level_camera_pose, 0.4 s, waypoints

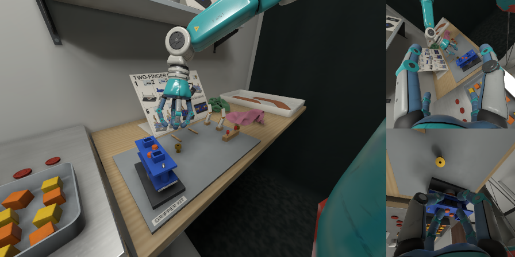R -57 170 353, -11 95 -29, 27 -25 -93, 37, tips 0 -25 123, 25 0 123, 0 25 124, -25 0 123. L -298 -83 101, 66 46 60, 67 0 -74, 126, tips 0 73 123, 73 0 123, 0 -73 123, -73 0 123. Base. Head -42 28. Camera 1182, 0 47 88, 100 0 0
R486543338489595471527475407037t500500500i500500500m500500500r500500500 L425479275566546560567500426126t500500500i500500500m500500500r500500500 B500500500 E500500

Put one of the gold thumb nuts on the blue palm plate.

R488543341483598511559519421037r499500500 L426479275
